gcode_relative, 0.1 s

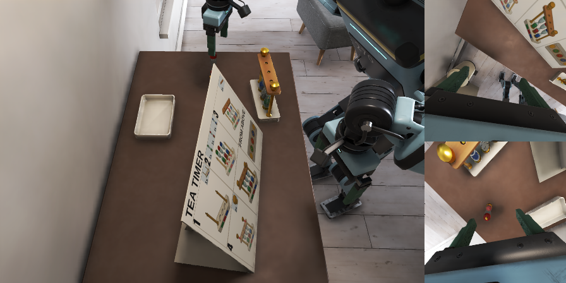R 561 -192 189, 0 0 -100, 67 74 0, 87. L 494 337 208, 0 0 -100, 0 -100 0, 110. Base. Camera 847 589 809, -19 -56 -80, -94 33 -1

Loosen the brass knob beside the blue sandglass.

T1 G91 G1 X-6.5 Y2.3 Z0.9 A-0.1 B0.0 C-10.4 S54.6
